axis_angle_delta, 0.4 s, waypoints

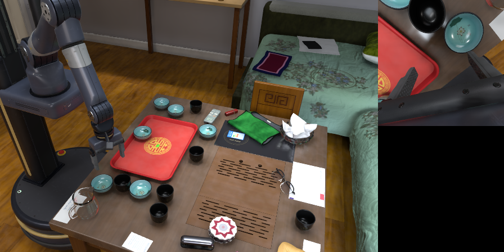R 439 -162 88, -1 0 -100, -45 -89 0, 98. Base. Camera 1055 -883 930, -30 74 -60, 92 38 1

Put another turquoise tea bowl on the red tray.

position: 0.2 -6.7 -1.0; rotation: -0.99 0.14 -0.10 0.4
base: 0.0 0.0 0.0
